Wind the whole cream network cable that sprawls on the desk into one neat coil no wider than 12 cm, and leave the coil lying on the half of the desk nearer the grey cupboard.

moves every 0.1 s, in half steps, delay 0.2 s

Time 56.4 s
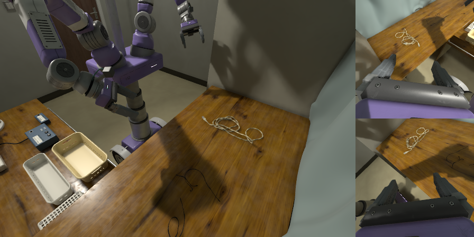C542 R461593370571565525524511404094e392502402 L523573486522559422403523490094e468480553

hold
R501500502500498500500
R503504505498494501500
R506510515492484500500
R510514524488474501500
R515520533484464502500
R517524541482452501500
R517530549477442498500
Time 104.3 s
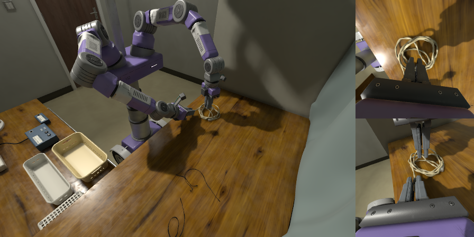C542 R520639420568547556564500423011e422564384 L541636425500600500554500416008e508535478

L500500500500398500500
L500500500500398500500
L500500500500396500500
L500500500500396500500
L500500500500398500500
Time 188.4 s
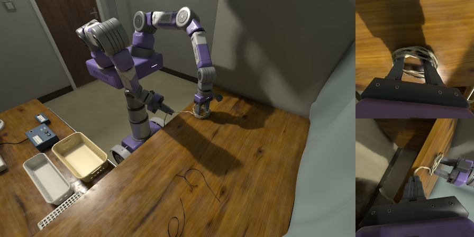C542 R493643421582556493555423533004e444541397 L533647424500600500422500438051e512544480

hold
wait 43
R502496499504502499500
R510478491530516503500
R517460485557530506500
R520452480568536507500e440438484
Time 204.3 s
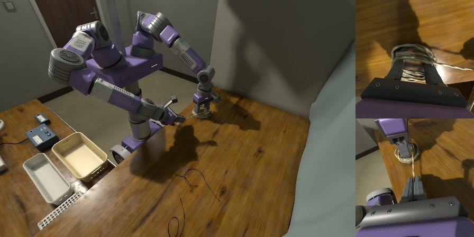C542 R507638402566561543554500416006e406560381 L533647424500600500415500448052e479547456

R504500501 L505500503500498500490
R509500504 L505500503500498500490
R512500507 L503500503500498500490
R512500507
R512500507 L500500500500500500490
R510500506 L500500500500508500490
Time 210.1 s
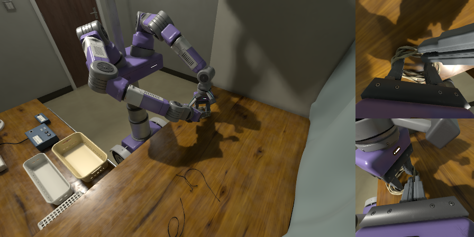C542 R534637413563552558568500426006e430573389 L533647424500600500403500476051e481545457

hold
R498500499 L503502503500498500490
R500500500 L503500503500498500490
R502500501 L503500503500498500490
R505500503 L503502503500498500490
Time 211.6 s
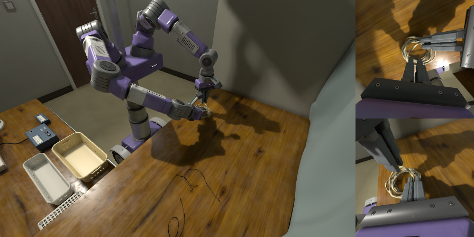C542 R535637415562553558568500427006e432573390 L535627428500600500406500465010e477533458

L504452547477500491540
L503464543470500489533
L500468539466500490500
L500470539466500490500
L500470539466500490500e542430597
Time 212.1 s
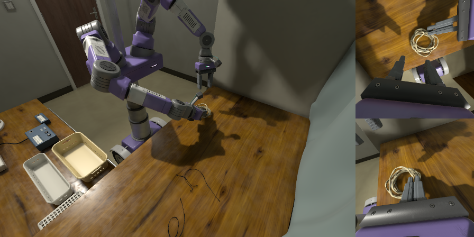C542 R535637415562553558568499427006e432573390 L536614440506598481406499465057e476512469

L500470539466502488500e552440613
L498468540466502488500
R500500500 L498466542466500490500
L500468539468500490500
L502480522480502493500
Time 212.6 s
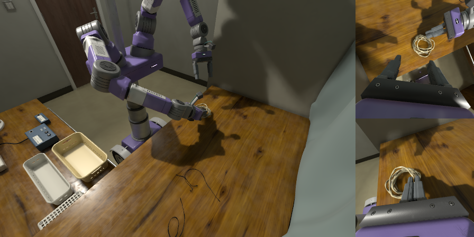C542 R535637415562553558568499427006e432573390 L536605451515586452406498466070e488493497

L501492504493502496500
hold
hold
R503500503501514502500
R505500505499528504500
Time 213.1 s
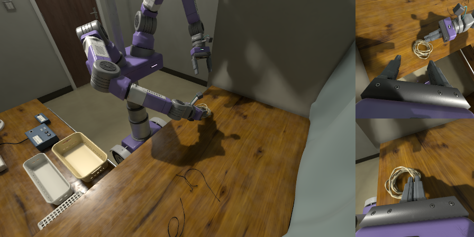C542 R535637415562553558568499427006e432573390 L536601455519579441406498466070e492490510

R505500503497534505500 L500500500
R507500502497536505500
R507500504497534505500
R505500505497534503500
R503500503499534502500
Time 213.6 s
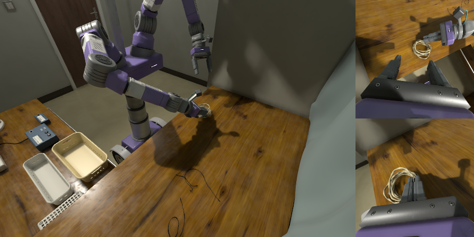C542 R537637416573556539546501411006e430566388 L536601455519579441406498467070e492490509

R503500503499534504500
R502502501499534504500
R502502501499534504500
R501502502500534506500e540458525
R499502502500534506500
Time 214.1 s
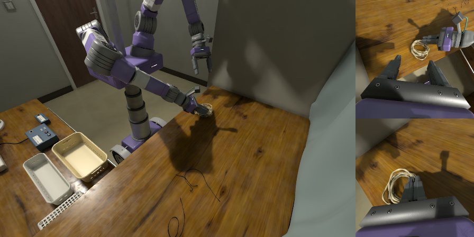C542 R538637417579559514516501401006e435556390 L536601455519579441406498466070e492490509

R499502504499534504500
R499502502499534504500
R499504502500534506500
R497508503500534506500
R495512503502534506500
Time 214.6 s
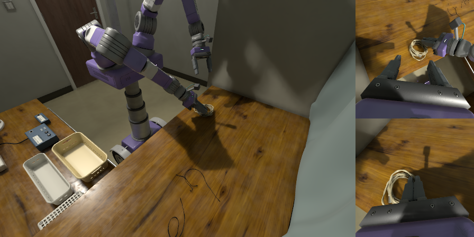C542 R537638417577563488485500401006e445548396 L536601455519579441406498466070e492491510

R494514502502532506500
R496510501501520504500
hold
hold
hold
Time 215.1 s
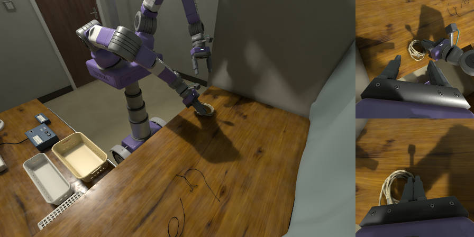C542 R536640418568567471461500408006e453549403 L536601455519579441406498466070e492491510

hold
R499488498501502504500
R497474497504504507500
R498468501504508509500
R502472506504512507500
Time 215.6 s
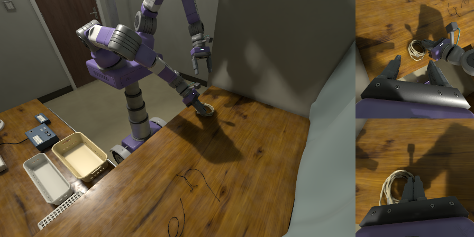C542 R536639417567568470460500408006e453548403 L536601455519579441406498466070e492491510

R508480514501518504500
R512490524501522502500e532492535
R513500528500520500500
R512504524497516497500
R508516514497508495500
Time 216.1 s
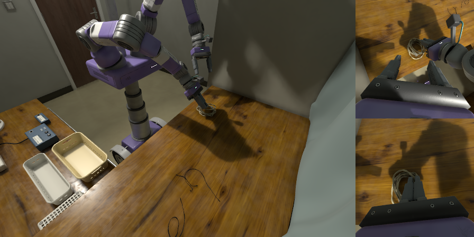C542 R537633421559572463447500415006e457541408 L536601455519579441406498467070e492491510

R503522505494502493500
R502524499496500493500
R501522502497500495500
R500514500
hold
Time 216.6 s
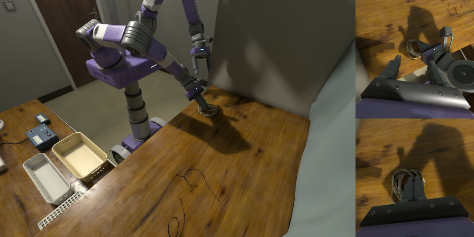C542 R539638424560567458442500418006e462547413 L536601455519579441406498466070e492490510

hold
hold
R502506499
R504510499500500500512
R504510499
R500506500
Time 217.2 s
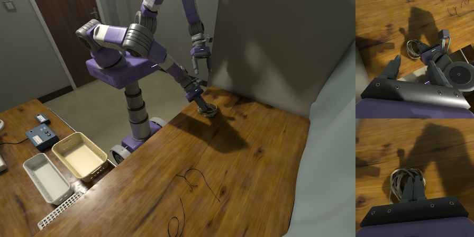C542 R539640424561567457442500418006e462549413 L536601455519579441406498466070e492490510

hold
hold
hold
hold
hold
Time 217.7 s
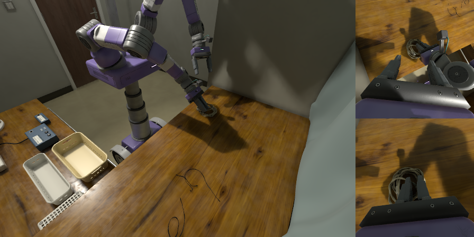C542 R539641424561567457442500418018e463550413 L536601455519579441406498467070e492490510

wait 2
R500498500
R500486500502500501500
R498472501503498503533
R492454502503488503500
R485446504501476504500
R481454505501470504500
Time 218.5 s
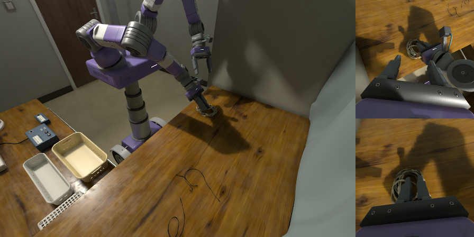C542 R539637424560568459444500417018e462547413 L536601455519579441406498467070e492490510

R479470506502468506500
R477480506502468506500
R477480506501468504500
R475480507501468504500
R475482507501468504500
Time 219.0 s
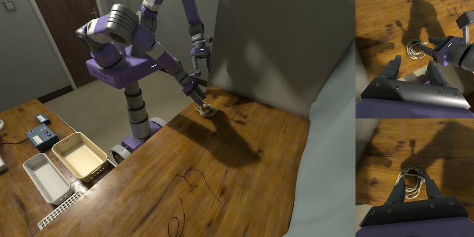C542 R533627426566571478469499405051e452534406 L536601455519579441406498467070e492490510

R475482507503468505500
R477482506503470505500
R487488505501482502500
hold
hold
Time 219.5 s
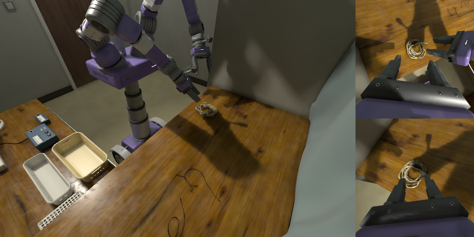C542 R527622427567574498497500400051e443525402 L536601455519579441406498467070e492490510

hold
hold
R504510493499490511484
R509522487495482522500
R512524484494478524500
R513522486494478524500
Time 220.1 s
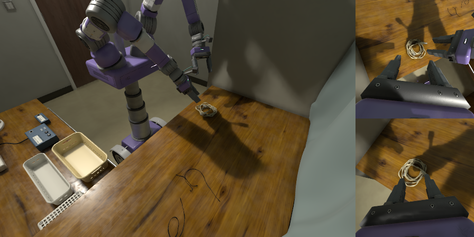C542 R527623426563578501503499400051e443523403 L536601455519579441406498466070e492490510

R512520484494480524500
R512518484494480524500
R512518482494478524500
R510520481494478524500
R507522480494478524500
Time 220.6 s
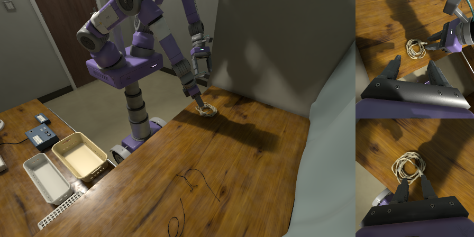C542 R531629423543590508524497403035e460516429 L536601456519579441406498466070e492490510

R508522482494480524500
R508520482492480525500
R508520483494480524500
R503512489496488516500
R501506496499496504500
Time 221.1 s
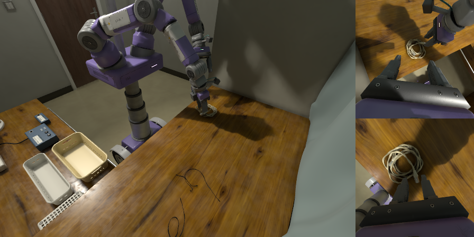C542 R533634418520598508543499410035e471528443 L536601456519579441406498466070e492490510

R500500500
hold
R502502501500500500494
R507516504500496500500
R512530505500492500492
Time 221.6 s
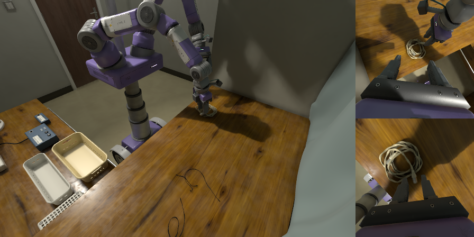C542 R534636417515598508547500412035e473533443 L536601456519579441406498466070e492490510

R512532505
R507528504
R502520501
R502512499
hold
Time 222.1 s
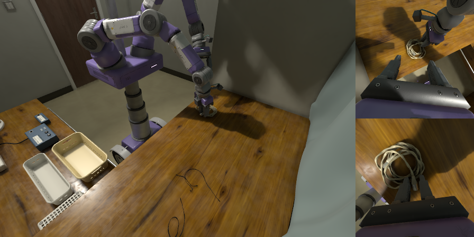C542 R536643418515599509550500413027e475540443 L536601455519579441406498466070e492490510

R500504500500500500497
R500502500500500500490
hold
hold
R500502500500500500490
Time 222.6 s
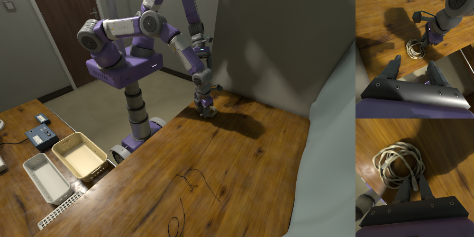C542 R536643418515598509550500413027e475541442 L536601456519579441406498466070e492490510

R500502500500500500492
R500502500498500501493
R501502498498500501494
R501502498500500500494
R499502498499500498494
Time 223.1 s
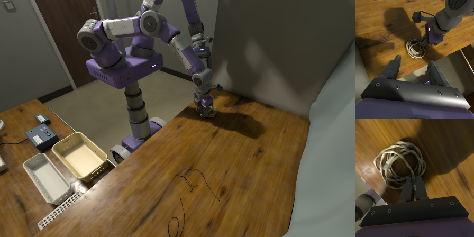C542 R536643418515599509550500413012e475541443 L536601455519579441406498467070e492490510

hold
hold
hold
R500500500
R500490500
R502480499500502500500
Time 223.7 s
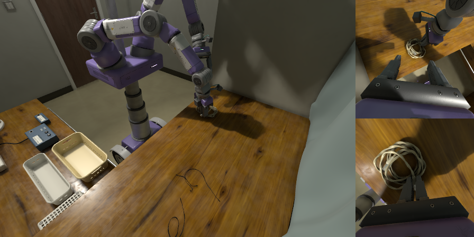C542 R536643418515598509550500413012e475540443 L536601456519579441406498466070e492490510

R505482505501516498500
R508490508503530495500
R511498510502536493500
R513498509500536492500
R511498510500536492500
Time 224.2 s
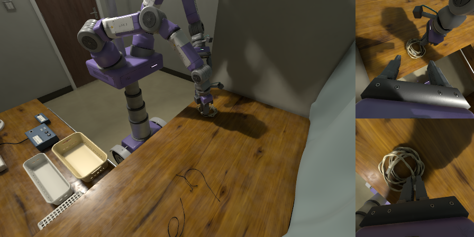C542 R537640419519598507537500407012e475537444 L536601455519579441406498466070e492490510

R511498510502538493500
R511498510502538493500
R511498510500536494500
R508498508500536494500
R506500509500536492500
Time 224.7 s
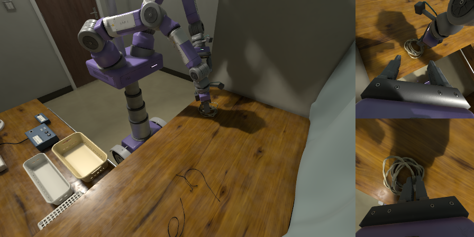C542 R540640422527596500502500400012e475535450 L536601455519579441406498466070e492490510

R504500509498536492500
R504500507497536495500
R506500509498538494500
R506500509498538494500
R504502507497536495500
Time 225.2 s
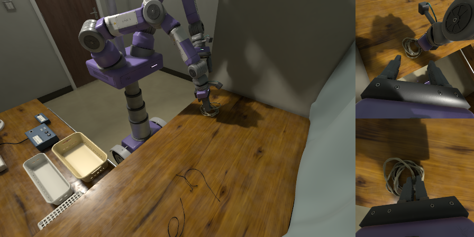C542 R542639424531594489468499405012e476534459 L536601455519579441406498466070e492490510

R502502508497534495500
R502500506499522496500e499516537
hold
hold
hold
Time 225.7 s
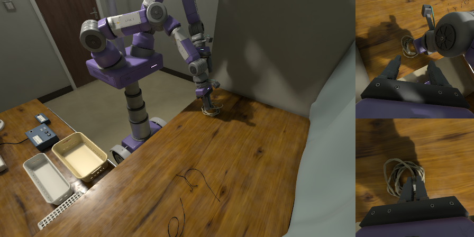C542 R543639426531593479444500417012e476539472 L536601456519579441406498467070e492491510

R512502507500496500500
R524502514500492500500
R526506514
R521512511
R512518507
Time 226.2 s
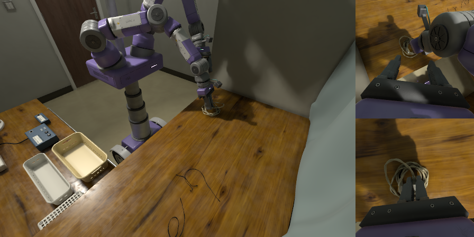C542 R546640427532593480447500415012e477541472 L536601456519579441406498466070e492491510

R505520503
R500518500
R496514501
R492508502
R488504503
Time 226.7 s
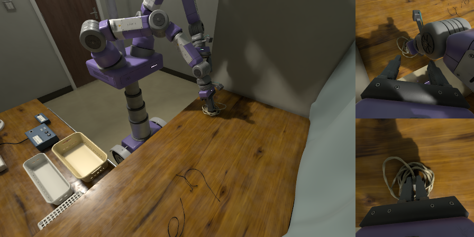C542 R548644429532593480447500415012e478546472 L536601455519579441406498466070e492491510

R490504503
hold
R498502499
hold
R498502501500498500500
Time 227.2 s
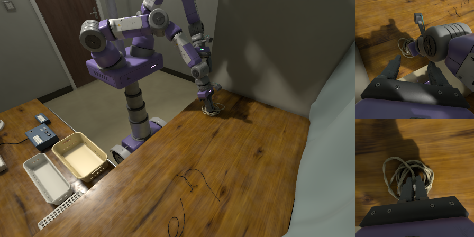C542 R546645429532593480447500415012e477545472 L536601455519579441406498466070e492491510

R500502500501486502500
R502502499501474504500
R502502499501468504500
R502500501501468502500
R504500501501468502500
R504500501501468504500
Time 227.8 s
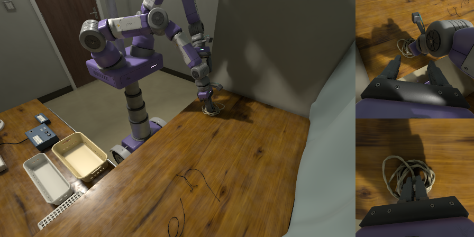C542 R547645429533593486461500408012e478543467 L536601456519579441406498466070e492491510

R502500501501468504500
R503500503501468504500
R502500501501466504500
R502500501501470504516
R501500502501482502500
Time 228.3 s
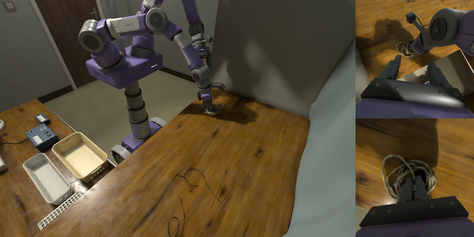C542 R547645430532595496490499400012e477542458 L536601455519579441406498466070e492491510

hold
hold
hold
hold
hold
